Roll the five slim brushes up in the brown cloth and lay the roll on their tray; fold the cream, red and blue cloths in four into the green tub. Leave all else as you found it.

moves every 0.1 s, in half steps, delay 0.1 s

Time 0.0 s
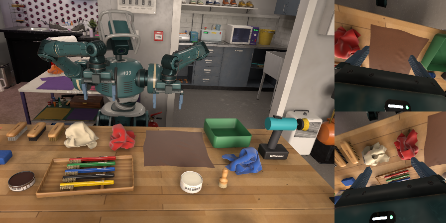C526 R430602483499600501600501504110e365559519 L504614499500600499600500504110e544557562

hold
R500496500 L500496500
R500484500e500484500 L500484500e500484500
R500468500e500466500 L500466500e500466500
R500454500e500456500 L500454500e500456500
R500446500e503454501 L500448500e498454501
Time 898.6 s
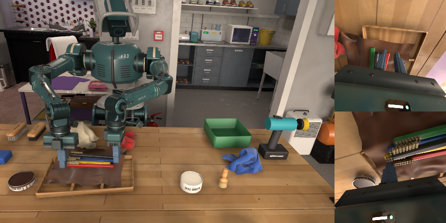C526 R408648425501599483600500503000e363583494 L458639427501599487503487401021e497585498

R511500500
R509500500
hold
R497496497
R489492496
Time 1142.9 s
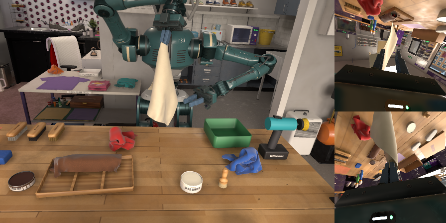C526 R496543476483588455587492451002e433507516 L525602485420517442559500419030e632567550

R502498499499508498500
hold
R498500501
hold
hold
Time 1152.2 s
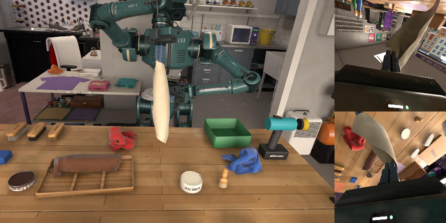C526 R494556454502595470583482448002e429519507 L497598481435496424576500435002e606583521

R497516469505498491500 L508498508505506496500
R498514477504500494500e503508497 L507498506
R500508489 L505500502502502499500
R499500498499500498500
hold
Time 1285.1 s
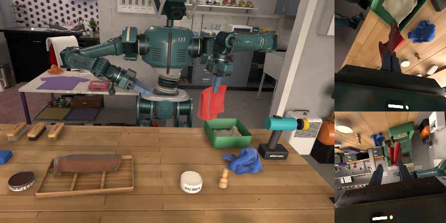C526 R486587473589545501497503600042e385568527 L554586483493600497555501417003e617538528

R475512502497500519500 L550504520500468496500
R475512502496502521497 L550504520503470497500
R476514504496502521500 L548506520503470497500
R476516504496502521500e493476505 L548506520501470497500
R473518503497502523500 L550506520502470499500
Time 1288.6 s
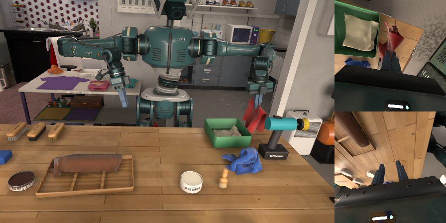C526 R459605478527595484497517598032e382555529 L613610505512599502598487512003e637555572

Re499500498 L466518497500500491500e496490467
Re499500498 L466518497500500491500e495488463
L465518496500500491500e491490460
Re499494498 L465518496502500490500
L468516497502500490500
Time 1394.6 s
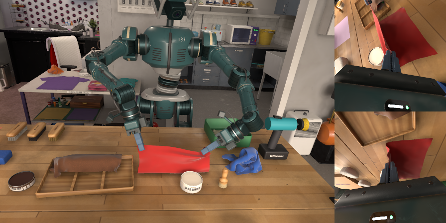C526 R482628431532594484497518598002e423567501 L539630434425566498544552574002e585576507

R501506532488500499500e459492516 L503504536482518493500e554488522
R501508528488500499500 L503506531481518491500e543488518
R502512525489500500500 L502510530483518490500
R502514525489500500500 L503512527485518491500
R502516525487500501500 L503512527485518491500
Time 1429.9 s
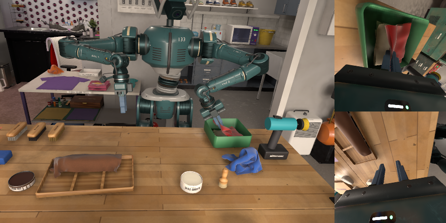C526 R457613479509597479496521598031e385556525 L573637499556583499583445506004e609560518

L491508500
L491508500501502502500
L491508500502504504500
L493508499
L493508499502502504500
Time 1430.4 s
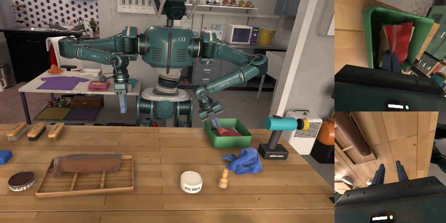C526 R457613479509597479496521598031e385556525 L571639499554584498584446502004e607562517

L493510499502502505500
L493510499502502505500
L493510499502502504500
L493510499502502504500
L494508501502502504500
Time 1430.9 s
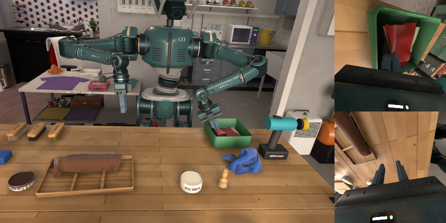C526 R457613479509597479496521598031e385556525 L569642499550586499586450500004e607563516

L496504500502502504500
hold
hold
L500500500500500500510
L501500502500500500504
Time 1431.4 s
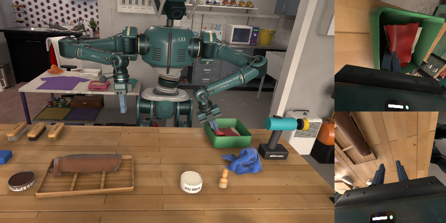C526 R457613479509597479496521598031e385556525 L568643498548588499588452499004e607564517

L501500502500500500506
L500500500
L500500500499500498505
hold
L500500500
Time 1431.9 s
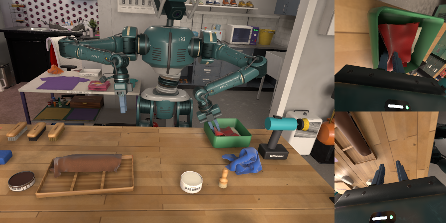C526 R457613479509597479496521598031e385556525 L568643499549587499587451499014e607564517

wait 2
L497496499501500502500
L495490498
L493486499501498502500e498486496
L493486499499498503500
L492484497500498504500
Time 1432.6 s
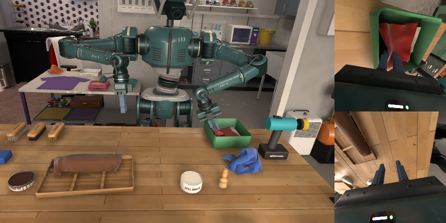C526 R457613479509597479496521598031e385556525 L567641498548588499588452499014e607562516

L492482497500498504500
L490480498501496506500
L488478497500496509500
L487476495500496511500
L490474493501496513503
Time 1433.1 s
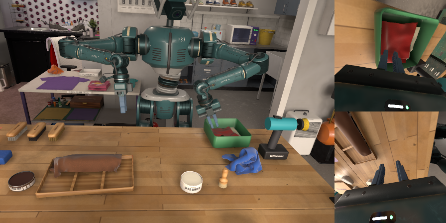C526 R457613479509597479496521598031e385556525 L564635497542591500591458502014e608560517

L498468490499498513500
L503464488498500516500
L511460484499500518500
L512460484501500517500
L511464484500500515500
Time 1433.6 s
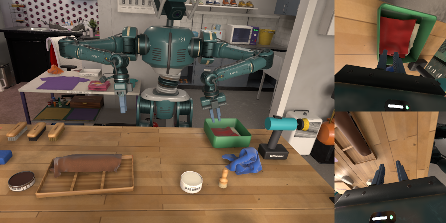C526 R457613479510597479496521598031e385556525 L565625494528596501596472503017e615555523

L510472487499498512503
L506484493
L501496497501500502500
hold
hold
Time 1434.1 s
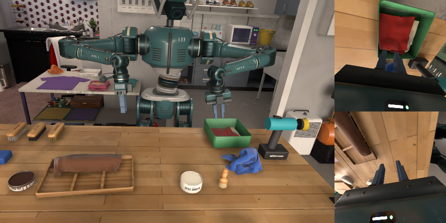C526 R457613479509597479496521598031e385556525 L566621492521598501598479504020e619553528

L502500499
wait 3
L500500491500508504505
L501500482499516507510
L502502475497522512500
L503502472497528514505e511496515
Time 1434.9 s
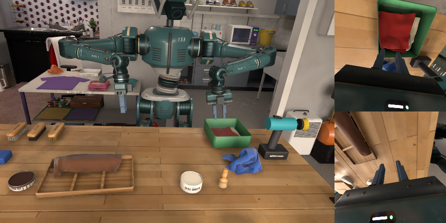C526 R457613479509597479496521598031e385556525 L566621490518598499598482498030e620554528

L503502468498530516500
L504502463498532516505
L504502463497534514500
L504504465497534512505
L504504465496534511500
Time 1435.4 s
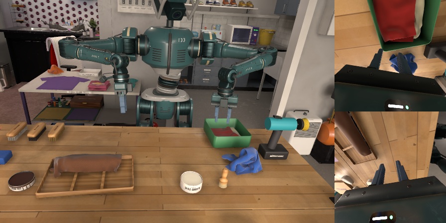C526 R457613479510597479496521598031e385556525 L567621481503600494595495469040e623554532

L502504464497532508500
L502508464498532505500
L503512466498534501504
L502518464497536499500
L501524462498536501500e481506478
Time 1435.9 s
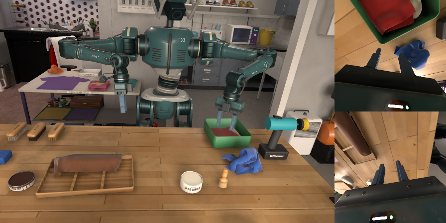C526 R457613479509597479496521598031e385556525 L568623471495600493581500441049e621556530

L504528463500536500500e482504479
L502530464500536500504
L501530467500534500500
L502526469500530500500
L502522475500524500500
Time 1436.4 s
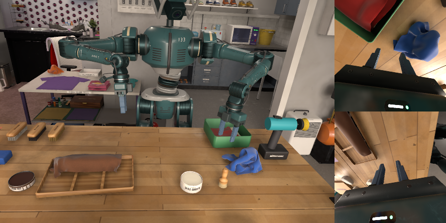C526 R457613479509597479496521598031e385556525 L569631461492600495556500417053e616559524

L501518482500518500500
L501508488499510498500
L500502496499504498503
hold
hold
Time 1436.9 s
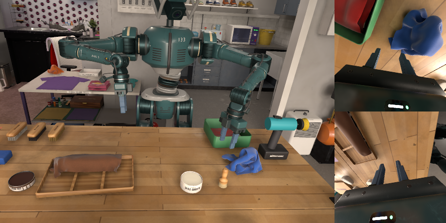C526 R457613479509597479496521598031e385556525 L569634457492600496544500410054e612561521

hold
hold
L500502500500508500500
L502504499500516500497
L501506497500520500500
L501508497500524500500
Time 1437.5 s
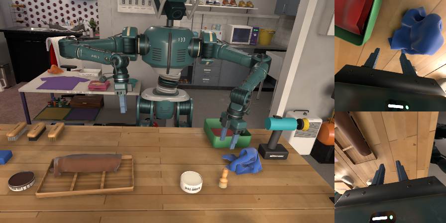C526 R457613479509597479496521598031e385556525 L569635457492600497538500408053e612561520

L501508497500528500500
L500508496500532500500
L500508496499534498500
L502510495499534498497
L503512497499534498500e493500494
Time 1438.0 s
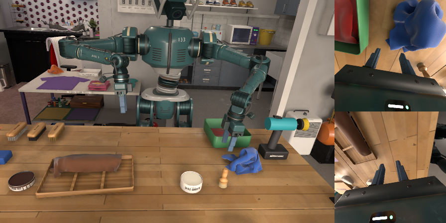C526 R457613479509597479496521598031e385556525 L569637456492600499512500401053e611563519

L503512497500534500496e493498494
L502510495500534500500
L500512496499534498500
L501512497499532498500
L503512497499530498500
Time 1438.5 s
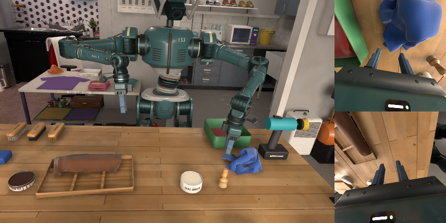C526 R457613479509597479496521598031e385556525 L570640455493600501479500402049e608564517

L503514497498530496500
L503514497498530495497
L501516497498528495500
L501518497498528495500
L501518497498522496500
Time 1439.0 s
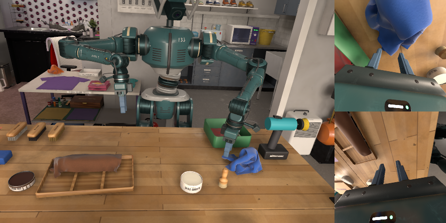C526 R457613479509597479496521598031e385556525 L571643454497600501454500411046e606566516

L501518497499514498500
L502518499499508498500
L502518499
L500516500
L500514500
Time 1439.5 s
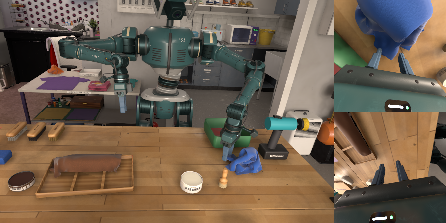C526 R457613479509597479496521598031e385556525 L571649453500600500441500419046e605568515

L500510500
hold
hold
hold
L500502500
L500506500498500501492
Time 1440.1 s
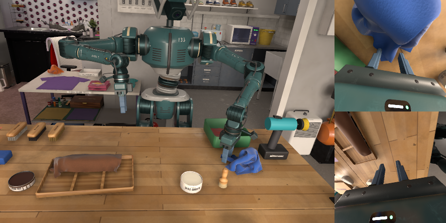C526 R457613479509597479496521598031e385556525 L571651454500600500441500419046e604570515

hold
L500502500
hold
L500502500500500500492
L500500500
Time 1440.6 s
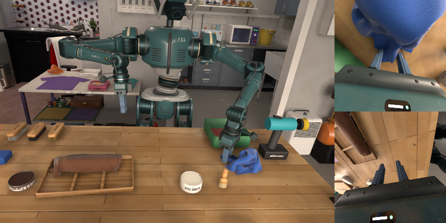C526 R457613479509597479496521598031e385556525 L571652453500600500441500419038e604570516

L500500500500500500492
hold
hold
hold
L500500500500500500492
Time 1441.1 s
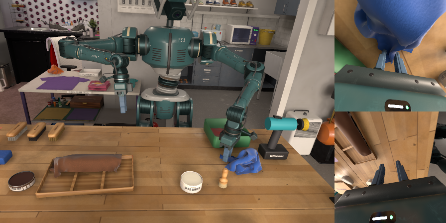C526 R457613479509597479496521598031e385556525 L571652453500600500441500419022e604570516

hold
hold
hold
L500500500500500500494
hold
hold
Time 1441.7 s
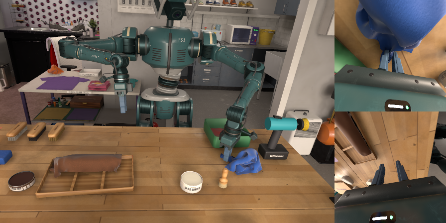C526 R457613479509597479496521598031e385556525 L571652453500600500441500419008e604570516

hold
L500502500500500500495
hold
hold
hold
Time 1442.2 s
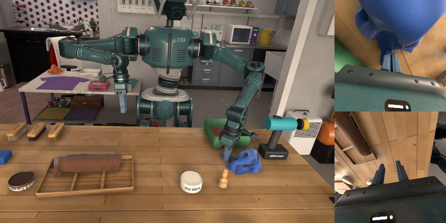C526 R457613479509597479496521598031e385556525 L571652453500600500441500419003e604570516

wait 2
L500486500503498501500e499486498
L501468497
L501454497502498504500
L502450499502498504500
L503442497502498504500
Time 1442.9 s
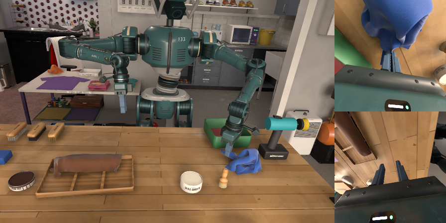C526 R457613479509597479496521598031e385556525 L571646453499600501442500418003e605566516

L501438497503498503500
L501436497503498503500
L499436498502496504500
L500438500498496501500e511466506
L500438500497496499500
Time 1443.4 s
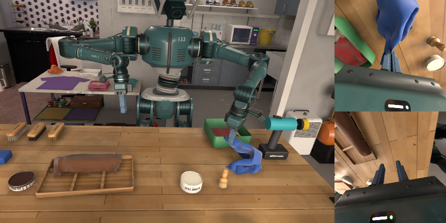C526 R457613479509597479496521598031e385556525 L571627453495600502445499417003e608560517

L498434501493496499500
L496430500488496499500
L496430500486494497500
L496432500486492497500
L494430501486494497500
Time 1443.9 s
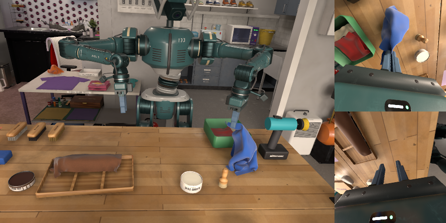C526 R457613479510597479496521598031e385556525 L571609453497600492448492415003e612551520

L494430501486494497500e510466513
L494432501486494497500e507464512
L492434501486494497500
L488436503489494496500
L484434503491494495500
